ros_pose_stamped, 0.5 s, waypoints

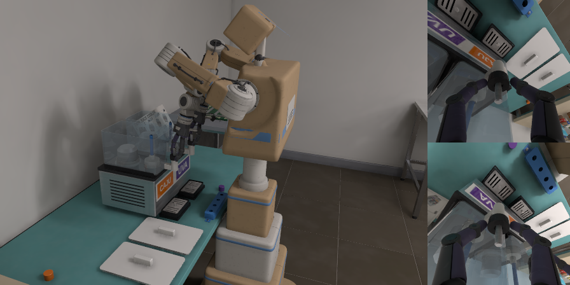R 328 -92 273, 20 19 -96, -68 74 0, 41, tips 0 -29 146, 0 28 147. L 329 92 273, 20 19 -96, -68 74 0, 41, tips 0 29 146, 0 -28 146. Base. Camera -260 1303 868, 30 -88 -37, -94 -34 3
right_pose: {position: {x: 0.3281, y: -0.0922, z: 0.2727}, orientation: {x: -0.359, y: 0.923, z: 0.050, w: 0.129}}
right_gripper: {position: 0.0407}
right_thumb: {thumb_x: 0.0000, thumb_y: -0.0293, thumb_z: 0.1456}
right_index: {index_x: 0.0000, index_y: 0.0280, index_z: 0.1465}
left_pose: {position: {x: 0.3286, y: 0.0923, z: 0.2729}, orientation: {x: -0.359, y: 0.923, z: 0.051, w: 0.130}}
left_gripper: {position: 0.0405}
left_thumb: {thumb_x: 0.0000, thumb_y: 0.0288, thumb_z: 0.1461}
left_index: {index_x: 0.0000, index_y: -0.0283, index_z: 0.1464}
base: {forward: 0.0000, left: 0.0000, turn_left: 0.000}

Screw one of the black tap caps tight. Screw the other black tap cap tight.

right_pose: {position: {x: 0.3284, y: -0.0912, z: 0.2724}, orientation: {x: -0.016, y: 0.990, z: 0.001, w: 0.142}}
right_gripper: {position: 0.0186}
right_thumb: {thumb_x: 0.0000, thumb_y: -0.0108, thumb_z: 0.1401}
right_index: {index_x: 0.0000, index_y: 0.0007, index_z: 0.1366}
left_pose: {position: {x: 0.3283, y: 0.0932, z: 0.2724}, orientation: {x: -0.013, y: 0.990, z: 0.000, w: 0.139}}
left_gripper: {position: 0.0176}
left_thumb: {thumb_x: 0.0000, thumb_y: 0.0060, thumb_z: 0.1386}
left_index: {index_x: 0.0000, index_y: 0.0024, index_z: 0.1351}
